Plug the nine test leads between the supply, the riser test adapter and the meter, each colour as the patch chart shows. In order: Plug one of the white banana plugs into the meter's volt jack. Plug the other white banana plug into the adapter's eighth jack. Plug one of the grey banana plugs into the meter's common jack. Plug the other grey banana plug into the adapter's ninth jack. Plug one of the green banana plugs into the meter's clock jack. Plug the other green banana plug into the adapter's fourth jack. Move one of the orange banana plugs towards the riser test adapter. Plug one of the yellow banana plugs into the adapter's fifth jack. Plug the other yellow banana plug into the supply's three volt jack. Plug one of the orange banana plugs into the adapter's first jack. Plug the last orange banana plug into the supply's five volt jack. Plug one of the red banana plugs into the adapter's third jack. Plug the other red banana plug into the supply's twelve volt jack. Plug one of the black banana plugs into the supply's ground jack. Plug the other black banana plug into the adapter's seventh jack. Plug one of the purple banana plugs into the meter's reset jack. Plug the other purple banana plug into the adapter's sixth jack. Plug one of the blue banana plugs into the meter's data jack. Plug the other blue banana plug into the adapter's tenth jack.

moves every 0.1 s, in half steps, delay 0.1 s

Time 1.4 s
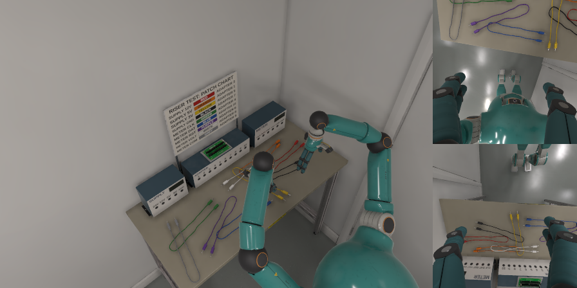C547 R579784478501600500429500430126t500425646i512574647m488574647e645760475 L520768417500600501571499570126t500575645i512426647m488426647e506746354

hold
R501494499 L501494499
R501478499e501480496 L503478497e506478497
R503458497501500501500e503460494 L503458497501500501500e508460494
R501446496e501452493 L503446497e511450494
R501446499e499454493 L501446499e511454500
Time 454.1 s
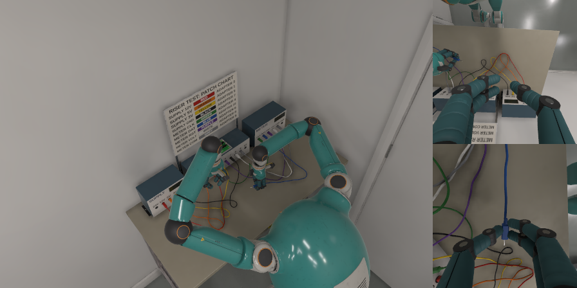C547 R523838488498600499534500406006t500489644i512513646m488511646e590780526 L475767441496600506421500439016t500517645i512484646m488483647e448741377

R502496586500562500500m500485493
R504500586500562500500e530494501
R504500588500562500500e528494501
R504498588500562500500e520498501
R502498586500562500500e512500501
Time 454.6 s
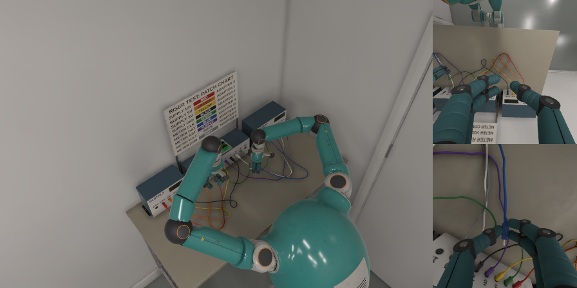C547 R524836512498600500476500403006t500489644i512513646m488511646e599779526 L475767441496600506421500439016t500517645i512484646m488483647e448741377

R502498586502560500500e506500500
R502504586502558500500e500500500
R498508584502556500500
R493516574502544500500t500518491i500485494m500484493
R486534551500522500500
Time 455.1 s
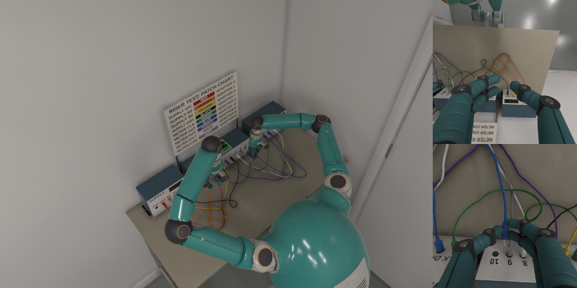C547 R524837538499600502424500435006t500489644i512513646m488511646e598781527 L475767441495600506421500439016t500517645i512484646m488483647e448741377

R480534533t500521489i500483492m500482491
R483528523502502500500t500520490i500484493m500482492
R489518514t500517492i500486494m500485493
hold
hold
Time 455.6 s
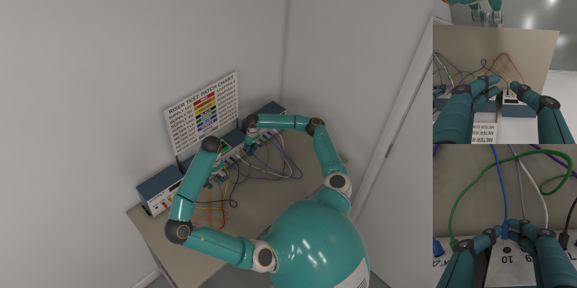C547 R521844546499600502420500440006t500489644i512512646m488511646e594784527 L475767441496600506421500439016t500517645i512484646m488483647e448741377

hold
R496500502500488500500
R494502504500476500500
R496502504500482500500
R498500502
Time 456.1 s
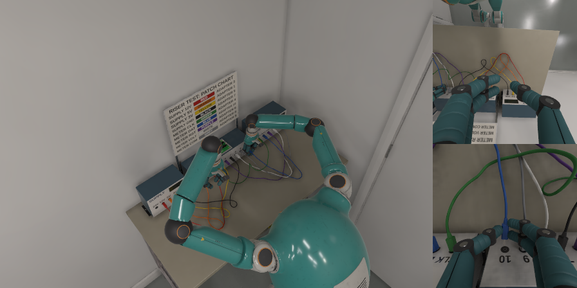C547 R520844546499600502427500432006t500489645i512512646m488511646e593785527 L475767441496600506421500439016t500517645i512484646m488483647e448741377

R496500504
R494500510
R491500512
R492498510
R492498510
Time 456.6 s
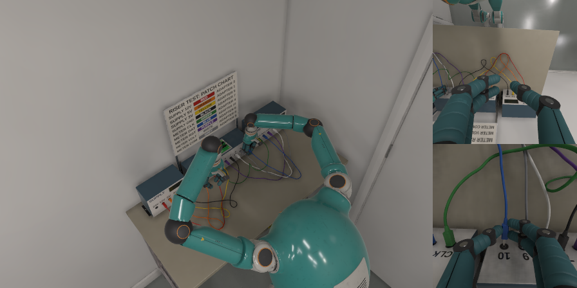C547 R519844548499600502428500431006t500489645i512512646m488511646e591785527 L475767441496600506421500439016t500517645i512484646m488483647e448741377

R491500512
R489500514
R487500515t500519490i500484493m500483492
R487500515500498500500t500522488i500482491m500481491
R487498519t500524486i500480490m500479490
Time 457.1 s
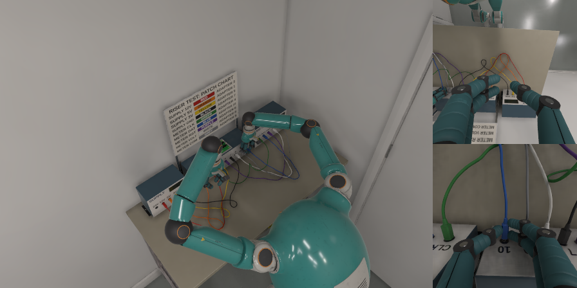C547 R517844550499600501428500431006t500489645i512512646m488511646e588786526 L475767441495600506421500439016t500517645i512484646m488483647e448741377

R483498521500502500500
R483500517500504500500t500524487
R485500517504502504500t500525486i500481491
R487500517508498506500
R487500517506498504500
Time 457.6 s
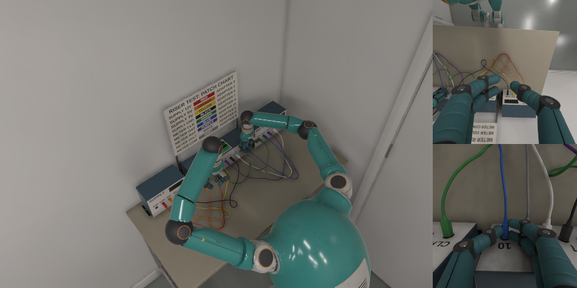C547 R516844552500600500427500431006t500489644i512513646m488511646e585786525 L476767440495600506421500439016t500517645i512484646m488483647e448741377

R487500515502502502500
R492498510
R496498504
R498500500
R498500500
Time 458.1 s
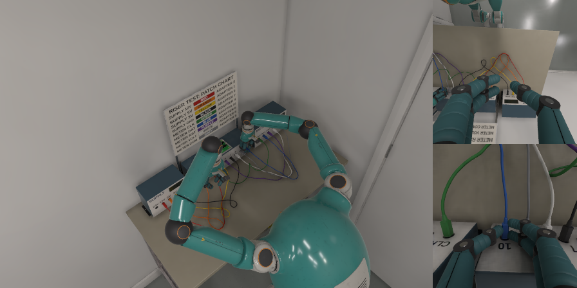C547 R516844552499600502428501431006t500489644i512513646m488511646e587786526 L475767441496600506421500439016t500517645i512484646m488483647e448741377

hold
hold
Rt500513494i500490496m500489495
Rt500499500i500499500m500499500
Rt500499500i500501500m500501500
R498500500t500498500i500503500m500503500
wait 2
